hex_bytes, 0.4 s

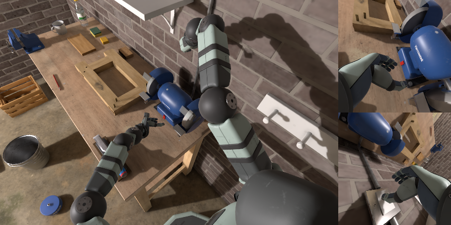R 121 456 669, 57 49 66, -78 56 27, 50, tips 13 8 105, 18 71 106, 3 71 105, -10 71 102. L -33 748 475, 83 42 37, 56 -50 -66, 49, tips 12 -8 104, 18 -70 105, 4 -70 105, -10 -71 102. Camera 856, 2 81 58, 100 -2 0

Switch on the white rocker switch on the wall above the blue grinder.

8028058098037FD7EF5F68008008008008008008008008008008008007C377F9808A99B559E62D800800800800800800800800800800800800
